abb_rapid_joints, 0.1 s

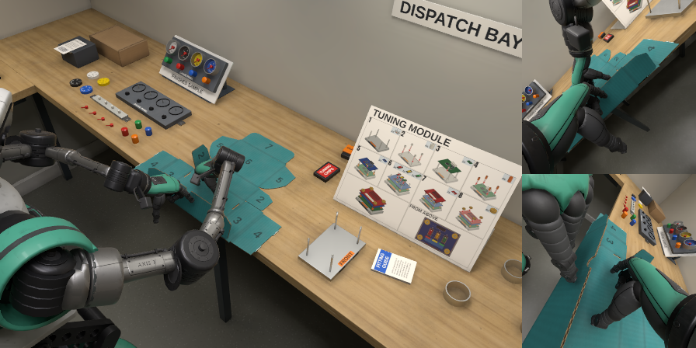R joints 64 18 -60 62 85 -68 -53, 564 -9 894, 0 1 -100, 12 99 1, 67, tips 17 -10 122, 15 100 125, 6 44 74, -10 40 66, -22 39 60. L joints 58 28 -75 120 20 -88 70, 429 -22 933, 9 -1 -100, -98 19 -9, 70, tips 15 12 123, 15 -103 125, 6 -43 74, -10 -41 66, -22 -39 60. Torso joints 298. Base. Camera -51 -802 1886, 54 50 -68, 68 -73 0
T_ROB_R: MoveAbsJ [64.2,17.9,-59.9,61.6,85.3,-67.9,-53.1], vmax, fine, tool0;
T_ROB_R: g_MoveTo 67.2;
T_ROB_R: Set_thumb [16.9,-10.4,121.9];
T_ROB_R: Set_index [14.9,100.0,125.0];
T_ROB_R: Set_middle [5.9,43.5,74.1];
T_ROB_R: Set_ring [-10.3,40.1,66.5];
T_ROB_R: Set_little [-21.6,39.1,59.9];
T_ROB_L: MoveAbsJ [57.6,28.4,-74.9,119.5,20.1,-87.6,69.5], vmax, fine, tool0;
T_ROB_L: g_MoveTo 70.3;
T_ROB_L: Set_thumb [15.3,12.3,122.7];
T_ROB_L: Set_index [15.5,-102.7,124.7];
T_ROB_L: Set_middle [6.0,-43.3,74.1];
T_ROB_L: Set_ring [-9.8,-40.5,66.2];
T_ROB_L: Set_little [-21.6,-39.5,59.6];
Set_torso [298.1];
Set_base [0.0,0.0,0.0];

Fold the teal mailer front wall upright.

T_ROB_R: MoveAbsJ [64.1,17.6,-60.2,60.7,84.9,-67.7,-53.4], vmax, fine, tool0;
T_ROB_R: g_MoveTo 52.5;
T_ROB_R: Set_thumb [15.3,-7.5,122.2];
T_ROB_R: Set_index [14.9,92.1,126.6];
T_ROB_R: Set_middle [5.9,43.5,74.0];
T_ROB_R: Set_ring [-10.4,40.2,67.1];
T_ROB_R: Set_little [-21.3,39.2,59.9];
T_ROB_L: MoveAbsJ [60.7,26.4,-72.5,112.4,29.3,-86.6,65.3], vmax, fine, tool0;
T_ROB_L: g_MoveTo 72.0;
T_ROB_L: Set_thumb [15.2,12.4,122.6];
T_ROB_L: Set_index [15.5,-106.8,123.1];
T_ROB_L: Set_middle [6.0,-43.3,74.2];
T_ROB_L: Set_little [-21.0,-39.2,58.9];
Set_torso [296.5];
